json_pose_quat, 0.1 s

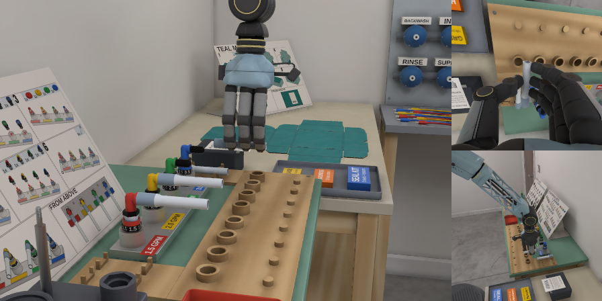R 642 -354 94, 5 12 -99, 36 92 13, 8, tips 0 -17 175, 30 14 178, 0 14 178, -30 14 178. Camera 844 692 375, -14 -95 -28, -99 15 0
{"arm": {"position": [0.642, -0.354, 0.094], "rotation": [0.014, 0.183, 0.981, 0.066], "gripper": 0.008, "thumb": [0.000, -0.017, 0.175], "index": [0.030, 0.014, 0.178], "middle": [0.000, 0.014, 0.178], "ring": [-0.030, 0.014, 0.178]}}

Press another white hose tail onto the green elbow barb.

{"arm": {"position": [0.661, -0.299, 0.094], "rotation": [0.010, 0.183, 0.981, 0.068], "gripper": 0.000, "thumb": [0.000, 0.012, 0.159], "index": [0.030, -0.003, 0.170], "middle": [0.000, -0.002, 0.171], "ring": [-0.030, -0.004, 0.170]}}
